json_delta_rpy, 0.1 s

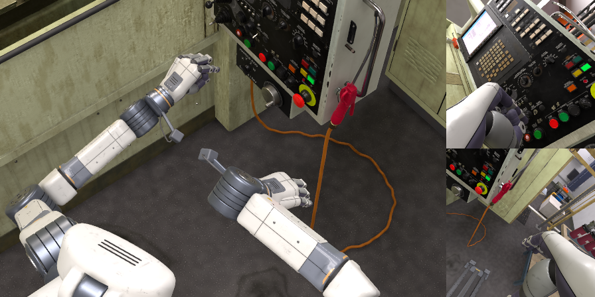R 446 69 1212, 0 0 -100, 100 0 0, 96, tips 15 -12 123, 21 106 124, 4 106 125, -13 107 122, -28 104 102. L 630 493 1081, 91 5 -42, -42 -2 -91, 0, tips 21 -45 80, 17 -48 124, 6 -43 75, -10 -40 66, -22 -39 60. Camera -41 -414 2497, 33 43 -84, 79 -61 0

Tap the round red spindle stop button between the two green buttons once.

{"left": {"position": {"x": 18.2, "y": -2.1, "z": -9.9}, "rotation": {"roll": 0.1, "pitch": -4.0, "yaw": 0.1}}}
